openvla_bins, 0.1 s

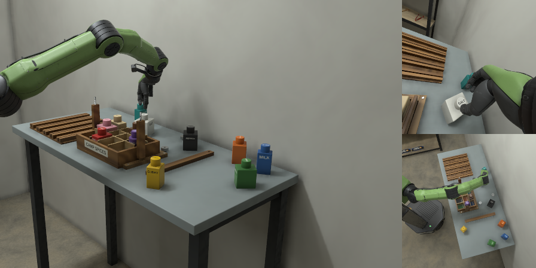R -225 -119 1695, -9 95 31, -32 -32 89, 40, tips 15 19 125, 24 74 125, 7 74 125, -10 40 66. Base. Camera 557, 4 -95 -32

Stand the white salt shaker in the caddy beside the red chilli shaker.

128 128 128 128 128 128 105 128 128 128 128 128 128 128 128 128 128 128 128 128 128 128
